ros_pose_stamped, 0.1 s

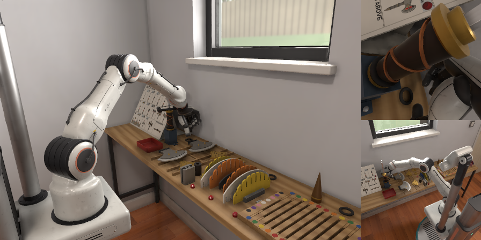R 754 373 41, 19 -18 -97, 70 71 0, 27, tips 23 33 155, 23 101 156, 9 61 106, -14 57 93, -31 56 84. Base. Camera -50 -785 555, 51 81 -29, 84 -55 -4
pose: {position: {x: 0.7544, y: 0.3732, z: 0.0410}, orientation: {x: 0.378, y: 0.917, z: -0.048, w: 0.122}}
gripper: {position: 0.0269}
thumb: {thumb_x: 0.0235, thumb_y: 0.0329, thumb_z: 0.1546}
index: {index_x: 0.0233, index_y: 0.1007, index_z: 0.1560}
middle: {middle_x: 0.0091, middle_y: 0.0614, middle_z: 0.1056}
ring: {ring_x: -0.0136, ring_y: 0.0569, ring_z: 0.0933}
little: {little_x: -0.0306, little_y: 0.0558, little_z: 0.0845}
base: {forward: 0.0000, left: 0.0000, turn_left: 0.000}

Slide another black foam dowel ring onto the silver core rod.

pose: {position: {x: 0.7542, y: 0.3739, z: 0.0377}, orientation: {x: 0.378, y: 0.916, z: -0.047, w: 0.122}}
thumb: {thumb_x: 0.0234, thumb_y: 0.0327, thumb_z: 0.1546}
index: {index_x: 0.0231, index_y: 0.1007, index_z: 0.1559}
middle: {middle_x: 0.0091, middle_y: 0.0615, middle_z: 0.1054}
ring: {ring_x: -0.0136, ring_y: 0.0571, ring_z: 0.0933}
little: {little_x: -0.0304, little_y: 0.0558, little_z: 0.0842}
base: {forward: -0.0001, left: 0.0000, turn_left: 0.000}
